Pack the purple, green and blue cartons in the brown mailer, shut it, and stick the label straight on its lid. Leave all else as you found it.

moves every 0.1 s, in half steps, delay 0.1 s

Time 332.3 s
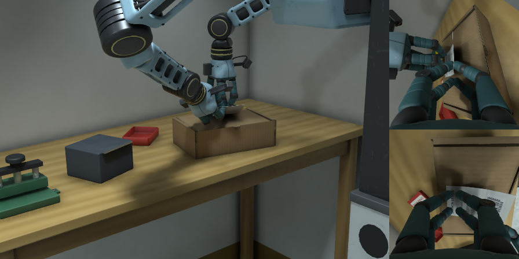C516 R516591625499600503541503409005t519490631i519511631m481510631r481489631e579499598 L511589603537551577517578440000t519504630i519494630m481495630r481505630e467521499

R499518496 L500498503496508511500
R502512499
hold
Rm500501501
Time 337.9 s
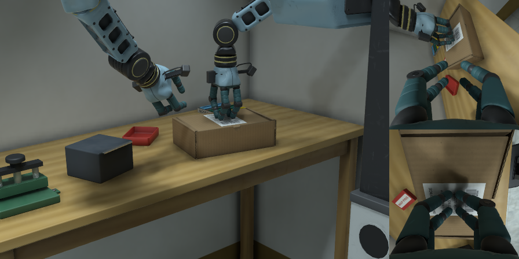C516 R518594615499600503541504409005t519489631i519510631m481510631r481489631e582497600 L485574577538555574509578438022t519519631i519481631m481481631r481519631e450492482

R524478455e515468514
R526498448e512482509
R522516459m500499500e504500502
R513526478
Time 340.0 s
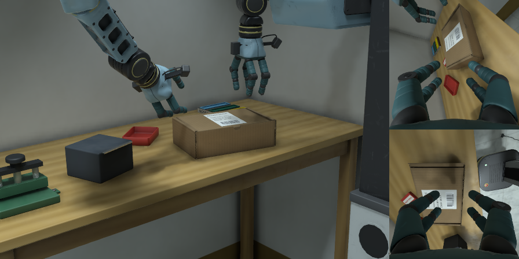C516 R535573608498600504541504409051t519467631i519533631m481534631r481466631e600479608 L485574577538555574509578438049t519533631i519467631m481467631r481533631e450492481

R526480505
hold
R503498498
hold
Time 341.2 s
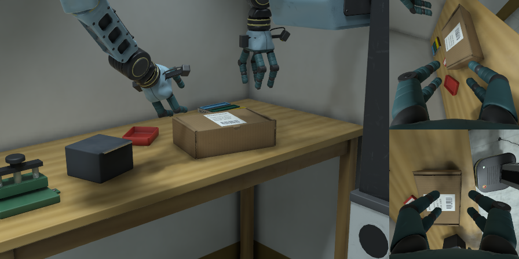C516 R539570609499600503541503409050t519467631i519533631m481534631r481467631e607478609 L485574577538555574509578438049t519533631i519467631m481467631r481533631e450492481

done
